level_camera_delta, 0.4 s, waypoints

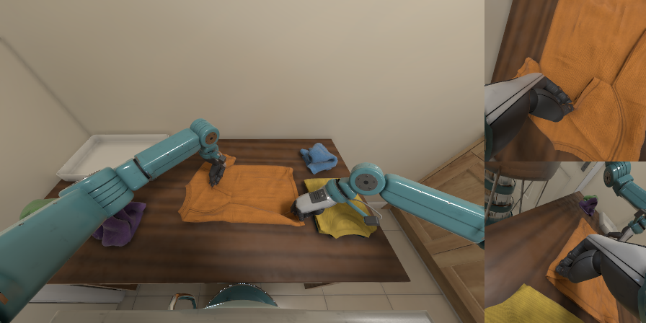R 191 511 211, -1 100 0, -100 -1 0, 0, tips 13 46 122, 21 46 124, 4 47 125. L -115 523 346, -31 81 -50, -43 -59 -68, 0, tips 19 -47 121, 21 -56 126, 6 -51 124. Base. Head 0 49. Camera 1353, 0 75 66, 100 0 0

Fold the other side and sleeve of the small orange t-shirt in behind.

R500491501500500500500t504513495i498492496m501497497 L500502500501501500500t502474484i498525487m499508495 B499500500 E501500
